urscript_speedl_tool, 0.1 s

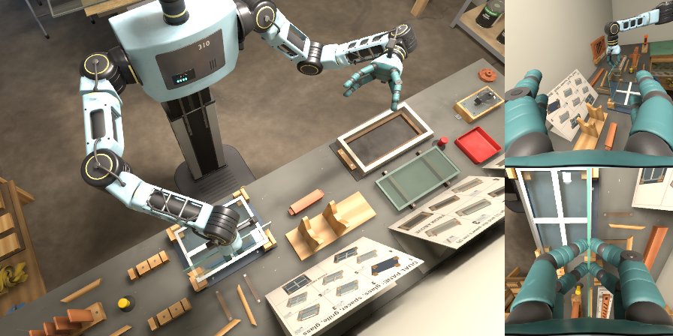R -72 931 196, 0 100 0, 50 0 -86, 0, tips 19 -6 130, 19 6 131, -19 6 130, -19 -6 130. L 316 716 554, -53 7 -85, -82 23 53, 112, tips 19 66 131, 19 -66 131, -19 -66 131, -19 66 131. Base. Camera 1210, 0 90 43, 100 0 0

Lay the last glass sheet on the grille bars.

speedl(in_tool([0.013, -0.056, 0.010, -0.39, 0.00, -0.04]), a=5) # right
rq_move(255) # right
set_thumb([0.000, -0.030, 0.035]) # right
set_index([0.000, 0.030, 0.050]) # right
set_middle([0.000, 0.032, 0.049]) # right
set_ring([0.000, -0.030, 0.045]) # right
speedl(in_tool([0.000, 0.000, 0.000, 0.00, 0.00, 0.00]), a=5) # left
rq_move(0) # left
set_thumb([0.000, 0.000, 0.000]) # left
set_index([0.000, 0.000, 0.000]) # left
set_middle([0.000, 0.000, 0.000]) # left
set_ring([0.000, 0.000, 0.000]) # left
set_base([0.000, 0.000, 0.00])
